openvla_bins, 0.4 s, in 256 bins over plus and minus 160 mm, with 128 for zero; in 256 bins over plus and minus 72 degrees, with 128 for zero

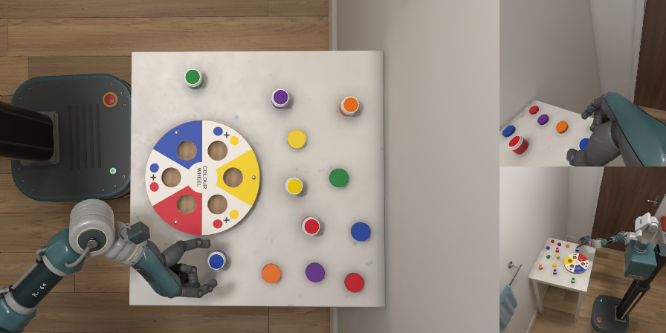R -77 177 934, 75 -11 65, 17 98 -4, 36, tips 15 12 125, 15 82 125, 6 43 74, -10 40 66, -21 40 60. Camera 1052, -3 -3 -100

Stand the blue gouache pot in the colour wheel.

128 128 132 128 128 128 101 128 128 128 128 128 128 128 128 128 128 129 128 128 127 128
